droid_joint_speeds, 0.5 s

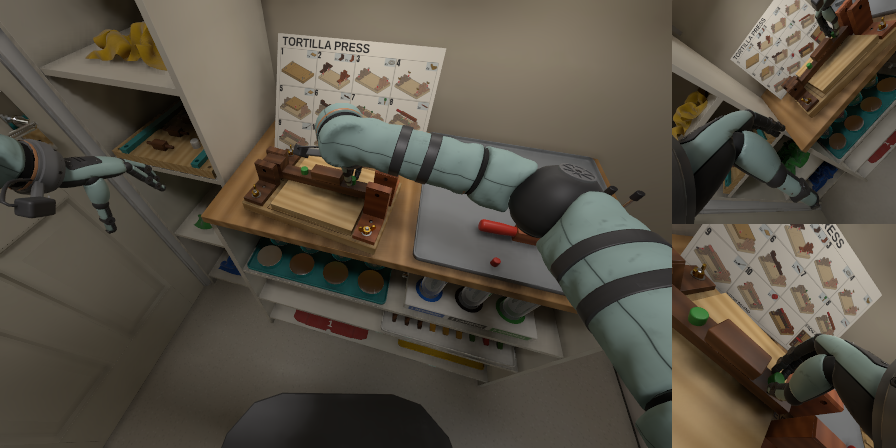R joints 83 27 -65 83 78 -115 129, 589 -26 99, 2 0 -100, 92 -38 2, 11, tips 13 26 104, 20 49 105, 6 51 105. L joints 53 110 -47 127 104 -49 34, 434 339 178, 1 -1 -100, -93 36 -1, 81, tips 13 10 103, 20 -88 105, 5 -90 105. Torso joints 240. Base. Camera 142 4 507, 61 1 -79, 1 -100 0

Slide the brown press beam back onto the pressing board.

[-0.05, 0.72, 0.23, 0.67, 0.40, -0.17, -0.09, 0.56, 0.001, -0.035, 0.002, 0.000, 0.034, 0.001, 0.000, 0.033, 0.002, 0.00, 0.00, 0.00, -0.01, 0.00, 0.01, -0.01, 0.00, 0.000, 0.000, 0.000, 0.000, 0.000, 0.000, 0.000, 0.000, 0.000, 0.000, 0.000, 0.000, 0.000]
